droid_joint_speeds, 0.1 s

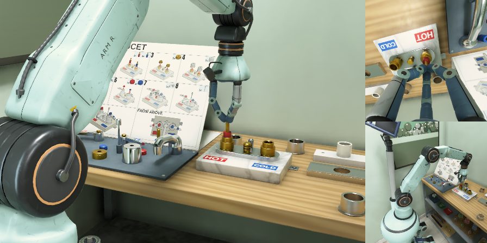R joints 1 25 75 0 69 -56, 547 -8 112, 0 0 -100, 57 82 0, 0, tips 0 -6 147, 7 5 147, -6 5 148. Torso joints 191. Base. Camera -411 -476 387, 82 51 -26, 53 -85 1

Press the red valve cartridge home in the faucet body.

[0.00, 0.04, 0.06, 0.00, -0.10, 0.00, 1.00, 0.000, 0.025, -0.008, -0.018, -0.014, -0.013, 0.023, -0.014, -0.013, 0.000, 0.000, 0.000, 0.00]
